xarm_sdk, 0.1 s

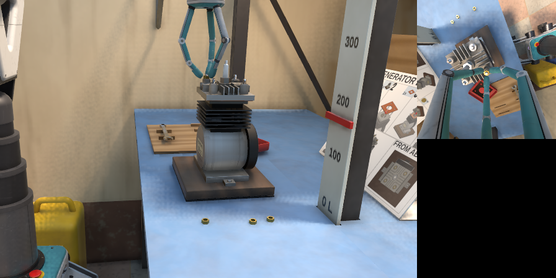R 549 -165 1014, 5 -4 -100, -61 79 -6, 16, tips 0 -14 199, 13 7 199, -12 7 199. Camera 443 -1052 1121, 13 95 -29, 99 -12 5
arm.set_servo_cartesian([549.1, -165.3, 1013.8, -176.3, 0.8, -142.1])
arm.set_gripper_position(77)
arm.move_thumb(0.0, -14.3, 198.6)
arm.move_index(12.6, 7.5, 199.3)
arm.move_middle(-11.9, 7.1, 199.2)

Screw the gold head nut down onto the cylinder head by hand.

arm.set_servo_cartesian([548.2, -164.5, 1014.6, -176.4, -1.6, -103.6])
arm.set_gripper_position(86)
arm.move_thumb(0.0, -15.4, 199.6)
arm.move_index(12.9, 7.8, 199.2)
arm.move_middle(-13.2, 8.0, 199.2)
